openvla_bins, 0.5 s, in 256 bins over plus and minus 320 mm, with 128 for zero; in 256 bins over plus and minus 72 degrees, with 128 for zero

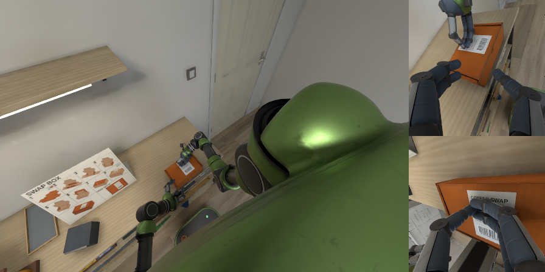R -162 196 952, -41 75 51, 66 -14 74, 0, tips 0 -9 144, 12 -3 143, -12 -2 143. L -159 295 803, 13 -34 93, 79 60 11, 54, tips 0 36 145, 12 -35 146, -12 -35 146. Base. Camera 1778, 0 -57 -82

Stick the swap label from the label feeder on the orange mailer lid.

141 135 123 128 128 128 0 128 128 128 128 128 128 128 128 128 128 128 128 128 128 128 111 128 128 128 128 128 128 128 128 128 128 128 128
